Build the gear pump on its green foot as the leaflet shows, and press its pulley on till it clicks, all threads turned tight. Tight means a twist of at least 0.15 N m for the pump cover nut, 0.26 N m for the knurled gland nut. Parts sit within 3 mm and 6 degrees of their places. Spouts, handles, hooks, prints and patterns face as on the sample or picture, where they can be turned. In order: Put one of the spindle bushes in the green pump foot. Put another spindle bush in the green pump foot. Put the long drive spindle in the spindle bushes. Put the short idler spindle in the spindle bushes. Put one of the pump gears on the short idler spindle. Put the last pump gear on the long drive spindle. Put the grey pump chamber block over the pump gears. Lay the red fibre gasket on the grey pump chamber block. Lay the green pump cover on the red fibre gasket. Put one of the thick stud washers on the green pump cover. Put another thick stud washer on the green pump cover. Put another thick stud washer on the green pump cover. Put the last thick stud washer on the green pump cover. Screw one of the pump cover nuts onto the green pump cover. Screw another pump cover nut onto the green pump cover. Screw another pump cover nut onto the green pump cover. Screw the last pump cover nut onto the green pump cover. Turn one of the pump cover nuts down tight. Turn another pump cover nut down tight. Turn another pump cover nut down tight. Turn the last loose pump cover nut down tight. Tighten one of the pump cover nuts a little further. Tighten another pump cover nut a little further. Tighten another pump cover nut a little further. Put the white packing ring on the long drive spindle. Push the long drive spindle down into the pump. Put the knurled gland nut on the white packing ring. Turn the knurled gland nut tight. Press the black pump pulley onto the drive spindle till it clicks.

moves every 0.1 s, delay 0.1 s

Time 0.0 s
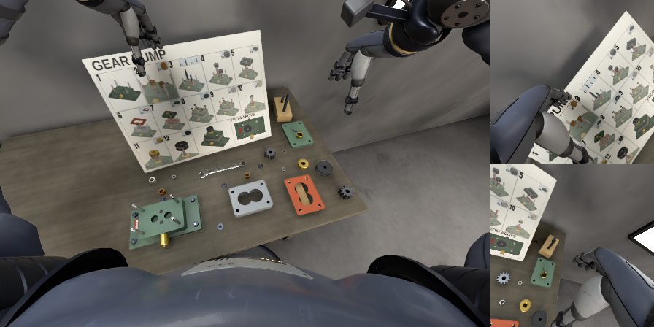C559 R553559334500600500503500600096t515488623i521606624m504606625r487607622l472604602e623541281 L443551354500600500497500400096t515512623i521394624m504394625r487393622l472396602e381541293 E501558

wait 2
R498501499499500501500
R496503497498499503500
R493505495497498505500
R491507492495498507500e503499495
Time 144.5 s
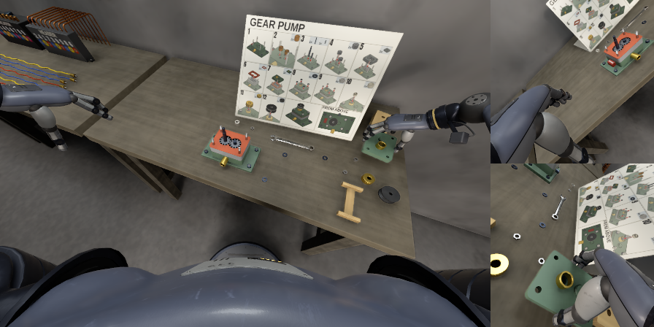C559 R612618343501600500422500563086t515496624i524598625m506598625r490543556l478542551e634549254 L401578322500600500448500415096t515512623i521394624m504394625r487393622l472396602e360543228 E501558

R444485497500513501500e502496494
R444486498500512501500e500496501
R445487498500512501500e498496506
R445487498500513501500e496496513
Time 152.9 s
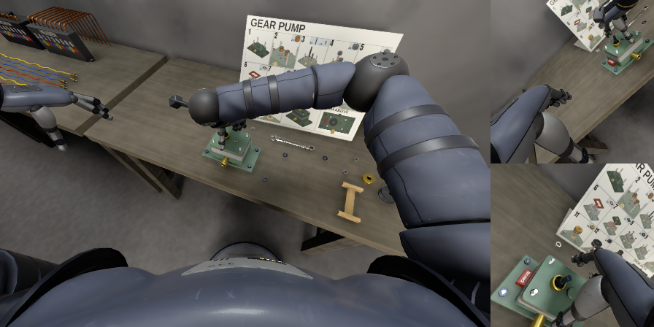C559 R486604345502600500539500592096t515488623i524605624m507606626r490540563l478540558e555542317 L401578322500600500448500415096t515512623i521394624m504394625r487393622l472396602e360544229 E501558

R500477500r500500502e502487499
R501487500r500500502
Rr500500502l501499501
hold
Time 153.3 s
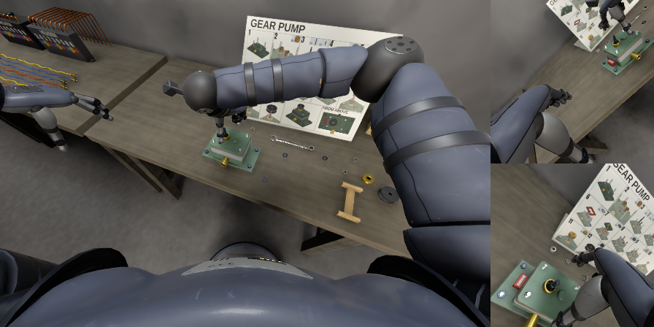C559 R486599345502600499539500592096t515488623i524605624m507606626r490540566l479539559e555539317 L401578322500600500448500415096t515512623i521394624m504394625r487393622l472396602e360544229 E501558

hold
R500500500
hold
R500501501
hold
R500500501
hold
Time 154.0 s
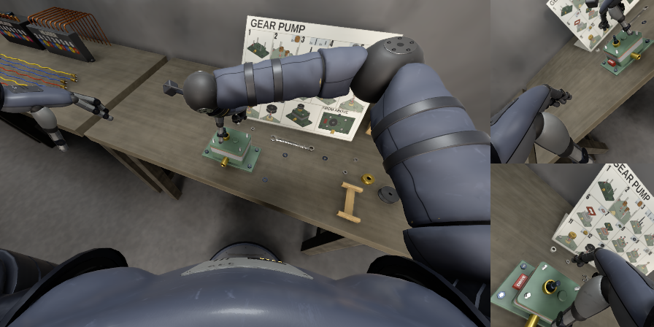C559 R486600345502600499539500592096t515488623i524605624m507606626r490540566l479539560e555539317 L401578322500600500448500415096t515512623i521394624m504394625r487393622l472396602e360544229 E501558

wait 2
R500500500i498501500m499494500
Ri496501500m498470495
Ri493500500m498447475
Ri493500500m500450459
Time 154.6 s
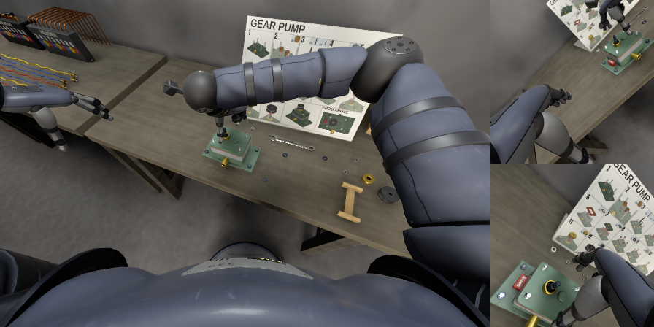C559 R486600345502600499539500592086t515488623i520606624m504572618r490540566l479539560e555539317 L401578322500600500448500415096t515512623i521394624m504394625r487393622l472396602e360544229 E501558

Rm502472458
hold
hold
Rm500500496
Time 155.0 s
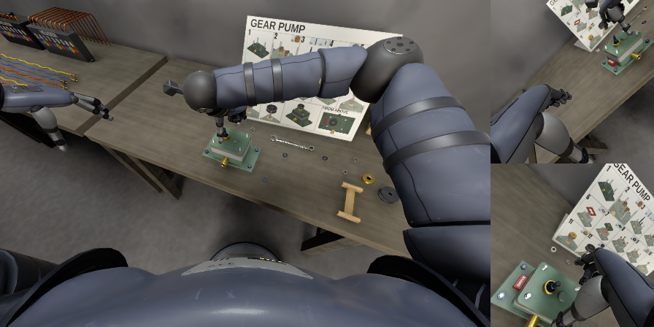C559 R486600345502600499539500592071t515488623i515604624m506544576r490540566l479539560e555539317 L401578322500600500448500415096t515512623i521394624m504394625r487393622l472396602e360544229 E501558

R500500500500499500500t500504501i500496501
R503501500500496500500t500511501i500488501
R509502499500493500500t500512501i500488501
R522506499500490500500t500511499i500492498
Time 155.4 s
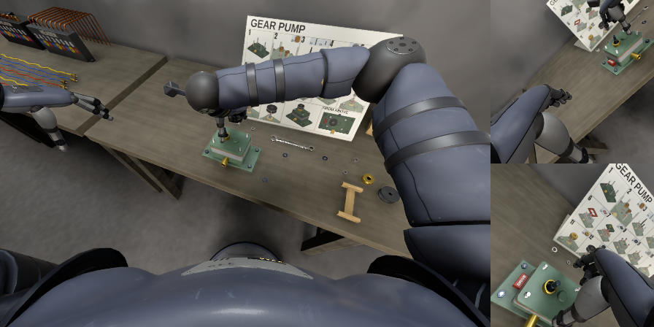C559 R489600345502600500532500595053t515500624i515591626m506544574r490540566l479539560e559539317 L401578322500600500448500415096t515512623i521394624m504394625r487393622l472396602e360544229 E501558

R533511500500488501500t500510493i500491489
R542514500500488501500t501512486i501488482e551503492
R545515500500487500500t501511484i501490485e552503488
R545517501500486500500t501511489i501491493e553505484
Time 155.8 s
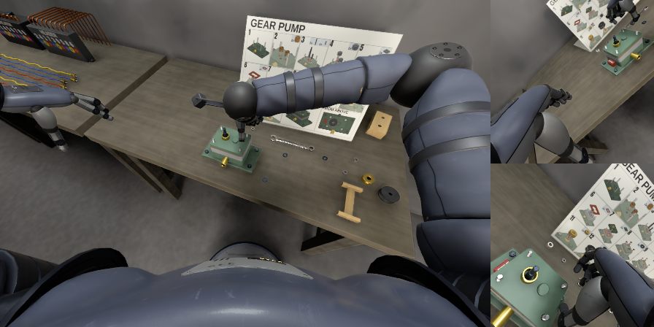C559 R504605345501600500516500599033t516513612i516578609m506544574r490540566l479539560e578541313 L401578322500600500448500415096t515512623i521394624m504394625r487393622l472396602e360544229 E501558

R544519501500485501500t501511495e554507479
R544520499500485501500t500505498i501496498m500500499r500500499l500500499e552509475
R544521497500485500500i500497499m500499500r499500500l500501500e549509472
R543522495500485500500t500501500i500496500r500500501e546509469
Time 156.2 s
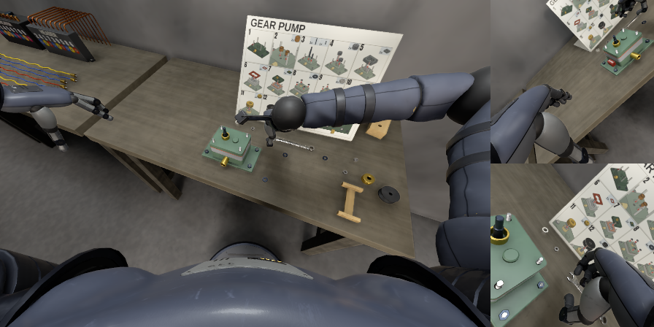C559 R525615345501600500490500600020t516522606i517571607m506543574r490540566l479539559e601544303 L401578322500600500448500415096t515512623i521394624m504394625r487393622l472396602e360544229 E501558

R540524494500485500500i500497501m500500501r500500501e542508468
R531528495500486501500t501503500
R521530496500488501500t501507498i501494498m500500499r500500498l500500499
R510527498499492500500t500502500i500499500m501500500r500500499l500499500
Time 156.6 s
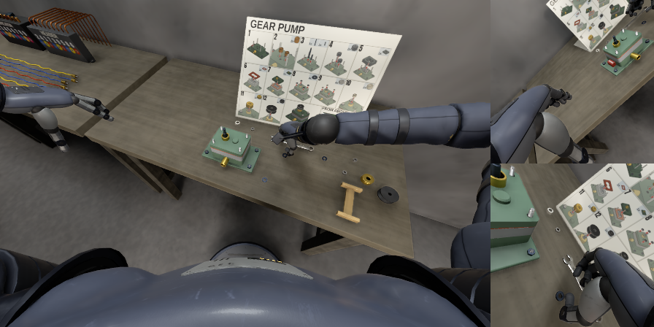C559 R537628342500600500471500596013t517527606i517566607m506543574r490540566l479540559e614550292 L401579322500600500448500415096t515512623i521394624m504394625r487393622l472396602e360544229 E501558

R503520500t500503499i501496499m500500499r500500499l500499499
R499511501500499500500t500498501i500503501m500500501r500500501l500500501
hold
Ri499503501
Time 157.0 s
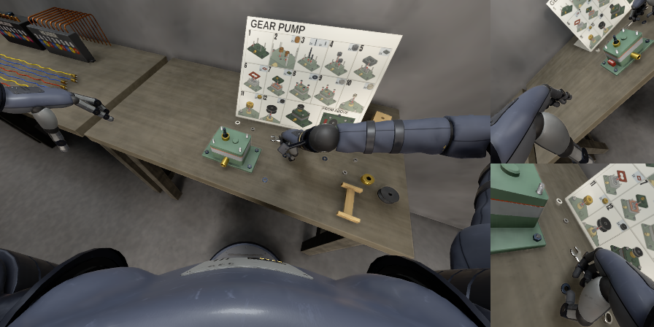C559 R537632342500600500469500595014t517526606i518568607m506543574r490540566l478539560e615552291 L401579322500600500448500415096t515512623i521394624m504394625r487393622l472396602e360544229 E501558

hold
hold
R500500500
R500502500 Le500507502
R501505500
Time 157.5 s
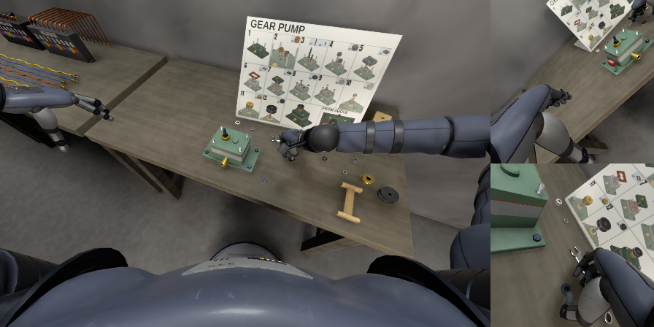C559 R537632342500600500469500595015t517526607i517569608m506543574r490540566l478539560e615553291 L401578322500600500448500415096t515512623i521394624m504394625r487393622l472396602e360545229 E501558

R501508500
R500510500
R500512499
R500510499
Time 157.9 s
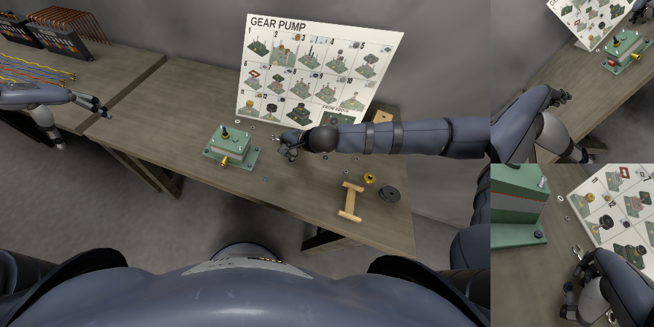C559 R537634343500600500469500595015t517526607i517569608m506543574r490540566l478539560e614554291 L401577322500600500448500415096t515512623i521394624m504394625r487393622l472396602e360544229 E501558

R500506500
hold
R500502500
hold
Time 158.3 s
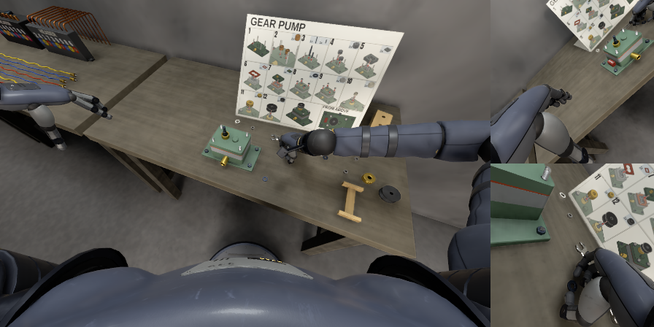C559 R537636343500600500469500595015t517525606i517568607m506543574r490540566l478539560e614555292 L401577322500600500448500415096t515512623i521394624m504394625r487393622l472396602e360544229 E501558

hold
Rt500505500i500496501
hold
Ri500495500
Rt500502500i500495500
Ri500495500
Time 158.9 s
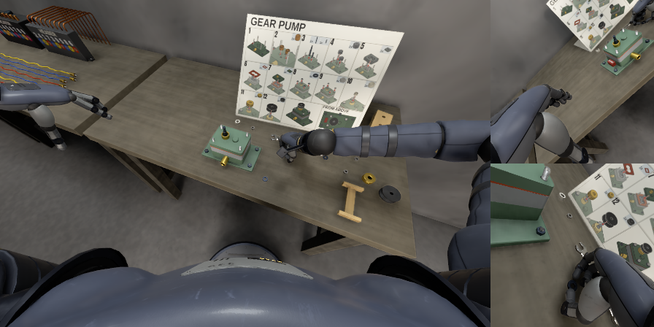C559 R537636343500600500469500595007t517531606i518562607m506543574r490540566l478539560e614555292 L401577322500600500448500415096t515512623i521394624m504394625r487393622l472396602e360544229 E501558

Rt500502500i500496501
Rt500503500i500500501
Rt500500499i500499499m500500499r500500499l501500499
Rt501502498i501497498m500500497r500500497l501500497
hold
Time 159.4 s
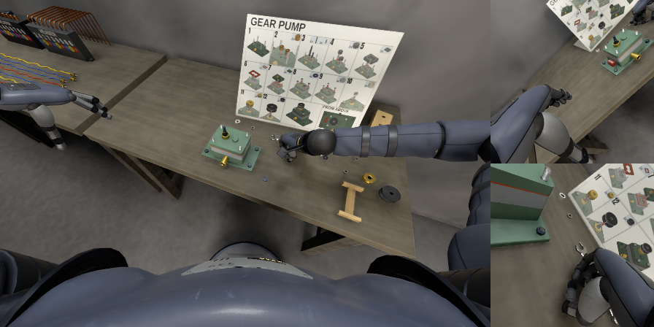C559 R537636343500600500469500595006t517531606i518561607m506543573r490540565l479539559e614555292 L401577322500600500448500415096t515512623i521394624m504394625r487393622l472396602e360544229 E501558

R500499499t501503499i501496499m500500497r500500497l500500497
R500495499t500503499m500500497r500500497
R500491500m500500497r500500497l500500498
R500489500m500500497r500500497l501501498
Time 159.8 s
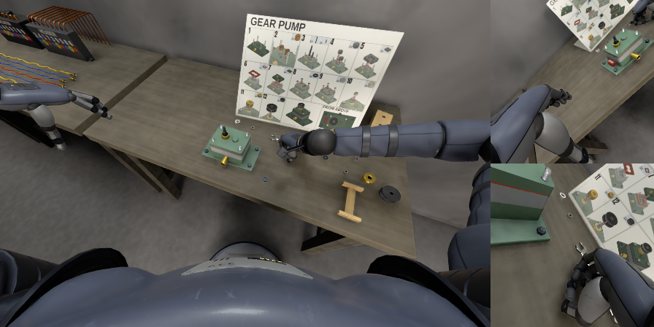C559 R537634342500600500469500595006t518531607i519561608m506543569r490540561l479539556e614554291 L401577322500600500448500415096t515512623i521394624m504394625r487393622l472396602e360544229 E501558

R500491500
Rm500500497r500501498l500501498
hold
hold
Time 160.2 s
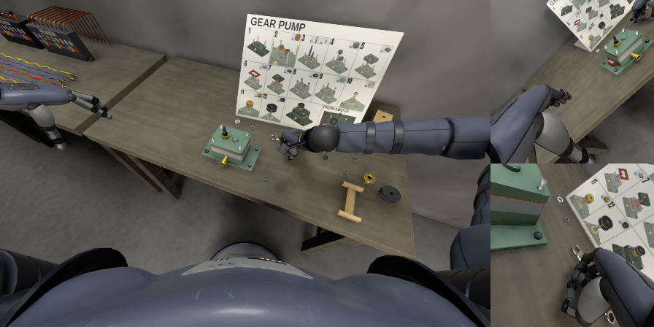C559 R537632342500600500469500595006t518531607i519561608m506543566r490540559l479541553e615553291 L401577322500600500448500415096t515512623i521394624m504394625r487393622l472396602e360544229 E501558

R497490499500496500500m500501499r500501499l500500499
R491480498500493500500e500483502
R480474497500490501500
R469472495499488501500
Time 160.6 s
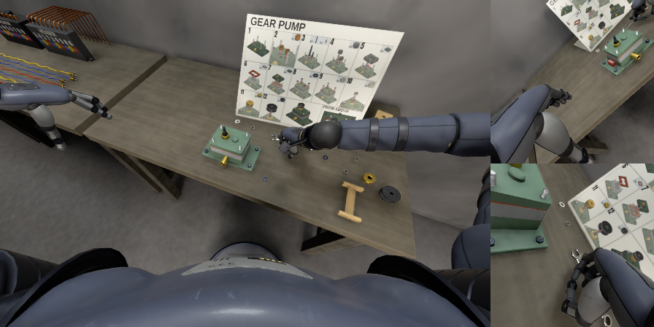C559 R535626342500600500463500593006t518531607i519561608m506544565r490541558l478541552e614548292 L401577322500600500448500415096t515512623i521394624m504394625r487393622l472396602e360544229 E501558

R462472494499487500500
R459473493499486500500
R458474491499485501500e478481517
R458474490499485501500e474479517
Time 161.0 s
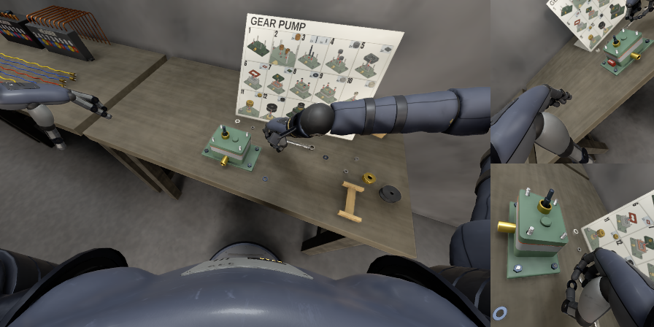C559 R518615339499600498445501583006t518531607i519561608m506544565r490541558l478541552e605540299 L401577322500600500448500415096t515512623i521394624m504394625r487393622l472396602e360544229 E501558

R459474489499485501500e475481515
R460475489499486501500e473484514
R465486491499486501500e477490512
R472501493499487501500
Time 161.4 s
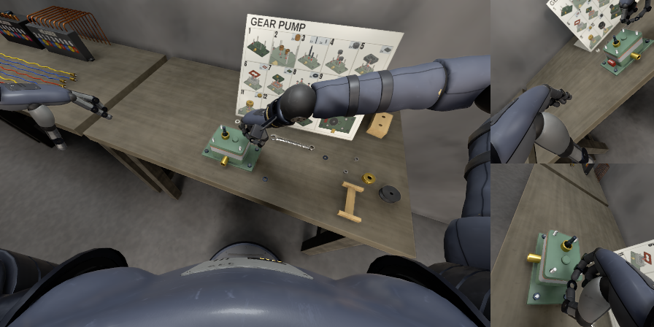C559 R499604334499600497426501567006t518531607i519561608m506544565r490541558l478541552e594534306 L401577322500600500448500415096t515512623i521394624m504394625r487393622l472396602e360544229 E501558

R485513497499491501500
R495516499
R501512500500499500500
hold
